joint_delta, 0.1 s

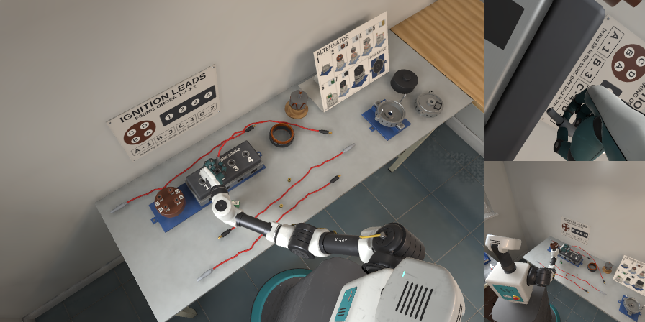R joints 32 -4 45 -97 -48 17, 640 -321 137, 12 -98 -13, 99 12 0, 2, tips 18 33 107, 19 55 111, 7 45 63, -10 43 56, -22 42 51. Torso joints 450. Base. Camera 275 155 1374, 20 -38 -90, -89 -46 -1

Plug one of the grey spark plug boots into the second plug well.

R500501502502500497498t501517489i505476481m500500500r500500500l500500500 B500500500
